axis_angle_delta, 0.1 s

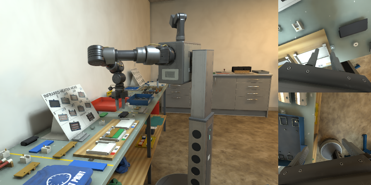R 412 -443 147, 0 0 -100, -75 -66 0, 110. L 360 313 108, -1 0 -100, -21 -98 0, 38. Base. Camera -497 1322 461, 56 -81 -18, -83 -56 -2

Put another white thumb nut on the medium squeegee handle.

right position: 0.0 0.0 0.0; rotation: 0.92 -0.36 0.12 0.1
left position: 0.2 -6.7 0.1; rotation: -0.03 -0.06 1.00 7.3
base: 0.0 0.0 0.0
